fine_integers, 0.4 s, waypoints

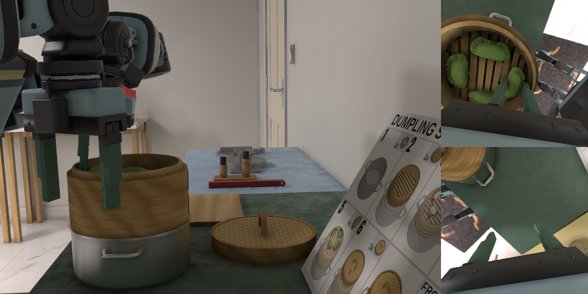R 497 -251 197, 0 1 -100, 96 -29 0, 81. L 402 0 178, -12 -3 -99, -96 -23 12, 30. Base. Camera 760 -767 335, -18 97 -15, 98 18 -2
49678,-25074,19679,-25123,-18718,-78,8097,40169,-31,17807,23956,-18835,-1148,3013,0,0,0

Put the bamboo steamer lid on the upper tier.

49619,-25094,19606,-25248,-18805,-36,8097,40069,-53,16329,23867,-18927,-1266,3613,28,56,-8
